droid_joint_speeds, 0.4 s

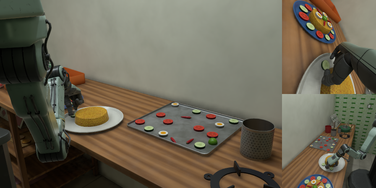R joints -38 24 106 -15 -94 -1, 583 335 25, 10 -18 -98, 88 48 0, 28, tips 22 23 129, 22 89 131, 8 52 89, -13 48 80. Torso joints 523. Base. Camera -354 -586 547, 82 47 -33, 49 -87 -4

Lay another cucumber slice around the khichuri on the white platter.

[0.28, -0.01, 0.41, 0.19, -0.34, -0.20, 0.75, 0.000, 0.000, 0.000, 0.000, 0.000, 0.000, 0.000, 0.000, 0.000, 0.000, 0.000, 0.000, 0.000, 0.000, 0.000, 0.000]
